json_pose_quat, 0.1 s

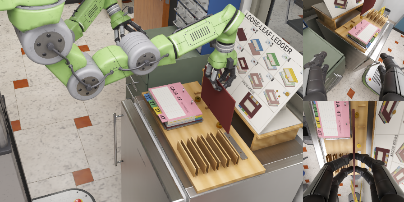R 649 -137 239, 5 -1 -100, 100 0 5, 0, tips 19 -5 146, 18 8 146, -18 8 146, -18 -6 145. L 488 300 173, 34 -64 -69, -81 -58 13, 126, tips 18 74 147, 18 -74 147, -18 -74 147, -18 74 147. Base. Camera 27 -980 1015, 31 70 -65, 93 -36 5
{"right": {"position": [0.649, -0.137, 0.239], "rotation": [0.019, 0.708, 0.706, 0.016], "gripper": 0.000, "thumb": [0.019, -0.005, 0.146], "index": [0.018, 0.008, 0.146], "middle": [-0.018, 0.008, 0.146], "ring": [-0.018, -0.006, 0.145]}, "left": {"position": [0.488, 0.300, 0.173], "rotation": [0.230, 0.828, -0.400, 0.319], "gripper": 0.126, "thumb": [0.018, 0.074, 0.147], "index": [0.018, -0.074, 0.147], "middle": [-0.018, -0.074, 0.147], "ring": [-0.018, 0.074, 0.147]}, "base": [0.000, 0.000, 0.000]}

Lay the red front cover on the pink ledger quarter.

{"right": {"position": [0.645, -0.084, 0.241], "rotation": [0.028, 0.708, 0.706, 0.028], "thumb": [0.019, 0.019, 0.131], "index": [0.018, -0.026, 0.123], "middle": [-0.018, -0.025, 0.124], "ring": [-0.018, 0.026, 0.124]}}
